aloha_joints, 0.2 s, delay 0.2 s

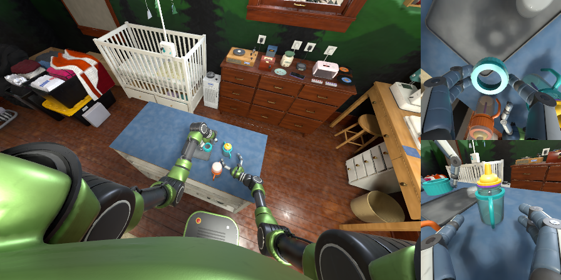R joints -3 -1 57 98 -65 -27, 543 -41 60, 87 46 -17, 46 -89 0, 97, tips 0 -57 146, 12 56 147, -12 56 147. L joints -7 13 83 27 -73 129, 575 125 106, -5 7 -100, 57 -82 -9, 56, tips 0 36 145, 12 -37 147, -12 -38 146. Torso joints 732. Base. Camera 102 14 944, 53 10 -84, 19 -98 0
[-0.117, 0.230, 1.445, 0.463, -1.268, 2.250, 0.45, 0.000, 0.036, 0.145, 0.012, -0.037, 0.147, -0.012, -0.038, 0.146, -0.051, -0.010, 0.999, 1.702, -1.137, -0.471, 0.77, 0.000, -0.057, 0.146, 0.012, 0.056, 0.147, -0.012, 0.056, 0.147, 0.732, 0.000, 0.000, 0.000]

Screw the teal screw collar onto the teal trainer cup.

[-0.306, 0.326, 1.506, 0.251, -1.272, 2.703, 0.33, 0.000, 0.014, 0.140, 0.012, -0.019, 0.144, -0.012, -0.018, 0.143, -0.050, -0.010, 0.999, 1.702, -1.137, -0.470, 0.77, 0.000, -0.058, 0.146, 0.012, 0.057, 0.147, -0.012, 0.057, 0.147, 0.732, 0.000, 0.000, 0.000]
